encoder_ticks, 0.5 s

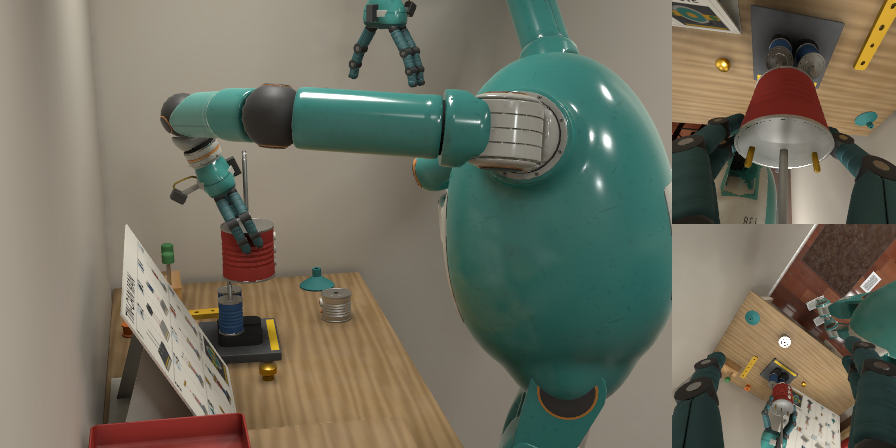R joints -19 135 57 110 -45 93 72, 312 -256 444, 1 0 -100, -91 42 -1, 126, tips 0 -75 146, 12 74 147, -12 74 147. L joints 97 35 -86 62 -56 88 -18, 485 48 209, -36 -21 -91, 47 -88 1, 83, tips 0 51 146, 12 -49 147, -12 -49 147. Torso joints 486. Base. Camera -172 1780 745, 26 -93 -27, -96 -27 -2
1831,3580,2692,3298,1537,3102,2869,126,0,-75,146,12,74,147,-12,74,147,3154,2441,1068,2752,1412,3049,1843,83,0,51,146,12,-49,147,-12,-49,147,486,0,0,2048

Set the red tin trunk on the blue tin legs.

1830,3580,2692,3298,1537,3101,2869,126,0,-75,146,12,74,147,-12,74,147,3151,2349,1063,2546,1401,3110,1743,69,0,25,143,12,-25,145,-12,-26,145,486,0,0,2048
